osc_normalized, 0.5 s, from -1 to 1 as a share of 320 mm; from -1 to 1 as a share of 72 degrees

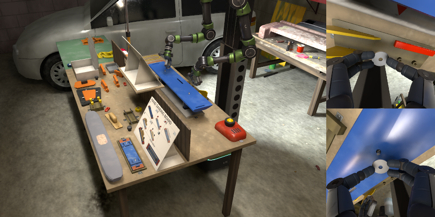R 401 -193 148, 2 5 -100, -64 -76 -5, 24, tips 0 -20 129, 12 21 130, -12 21 130. L 262 38 71, 1 -4 -100, 17 -98 4, 23, tips 0 20 128, 12 -20 130, -12 -21 130. Base. Camera 1306 1803 1154, -33 -77 -54, -92 40 -1

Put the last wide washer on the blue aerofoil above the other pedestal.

[-0.001, 0.000, 0.000, 0.000, 0.000, 0.000, 0.86, 0.000, 0.000, 0.000, 0.000, 0.000, 0.000, 0.000, 0.000, 0.000, 0.114, 0.318, 0.132, -0.027, -0.017, 0.001, 0.87, 0.000, 0.000, 0.000, 0.000, 0.000, 0.000, 0.000, 0.000, 0.000, 0.000, 0.000, 0.000]
